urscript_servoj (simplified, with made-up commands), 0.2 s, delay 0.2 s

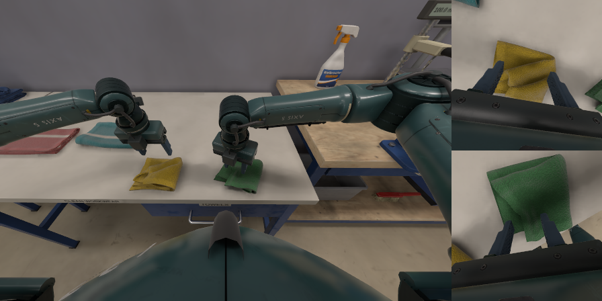R joints 95 19 -99 108 -95 85 113, 407 -30 880, 13 -6 -99, -41 -91 0, 46. L joints 90 57 -88 116 -100 85 59, 449 226 906, 21 -1 -98, -1 -100 1, 75. Torso joints 327. Base. Head 0 46. Camera 110 0 1257, 70 0 -72, 0 -100 0
right: servoj([1.6643, 0.3383, -1.7243, 1.8834, -1.6616, 1.4845, 1.9733])
right: rq_move(147)
left: servoj([1.5682, 0.9882, -1.5445, 2.0309, -1.7373, 1.4810, 1.0351])
left: rq_move(80)
set_torso([0.327])
set_base([0.000, 0.000, 0.0000])
set_head([0.0007, 0.7985])

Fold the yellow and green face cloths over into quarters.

right: servoj([1.7059, 0.3826, -1.7085, 1.8618, -1.6522, 1.5119, 1.9022])
right: rq_move(117)
set_head([-0.0009, 0.7985])
